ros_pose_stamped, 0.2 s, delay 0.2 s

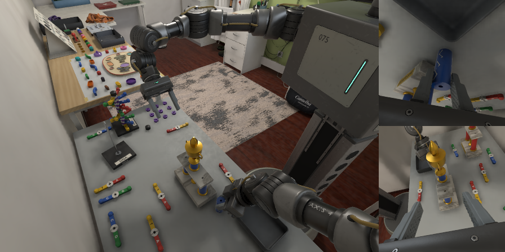R 614 -160 287, -21 75 -63, 96 27 0, 70. L 508 126 59, 35 -35 -87, 71 71 0, 29. Camera 687 383 727, -20 -69 -69, -95 30 -3
right_pose: {position: {x: 0.6139, y: -0.1603, z: 0.2868}, orientation: {x: -0.543, y: -0.720, z: -0.260, w: 0.344}}
right_gripper: {position: 0.0695}
left_pose: {position: {x: 0.5077, y: 0.1264, z: 0.0594}, orientation: {x: 0.370, y: 0.893, z: -0.098, w: 0.238}}
left_gripper: {position: 0.0290}

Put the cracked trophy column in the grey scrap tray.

right_pose: {position: {x: 0.6141, y: -0.1604, z: 0.2866}, orientation: {x: -0.543, y: -0.720, z: -0.260, w: 0.345}}
left_pose: {position: {x: 0.5083, y: 0.1274, z: 0.0773}, orientation: {x: 0.370, y: 0.893, z: -0.098, w: 0.238}}
left_gripper: {position: 0.0153}
